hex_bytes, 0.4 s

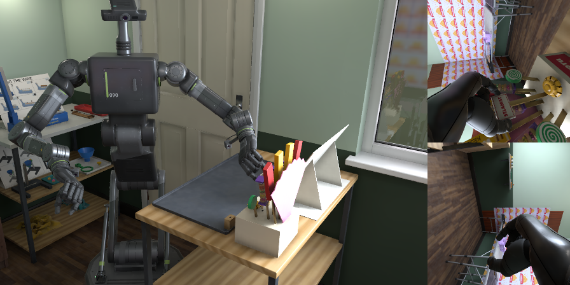R -468 656 1116, -15 67 -73, 93 -15 -33, 22, tips 15 21 125, 15 73 126, 6 43 74, -10 40 66, -21 39 60. L 171 558 1192, 65 64 -40, 53 -1 85, 33, tips 15 -13 125, 15 -77 125, 6 -44 65, -10 -41 58, -22 -41 53. Base. Camera 789, 1 35 94, 100 -2 0

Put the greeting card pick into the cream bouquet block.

800800800800800800C668008008008008008008008008008008008008008008008277FA8477F481380DD01800800800800800800800800800800800800800800800800800800
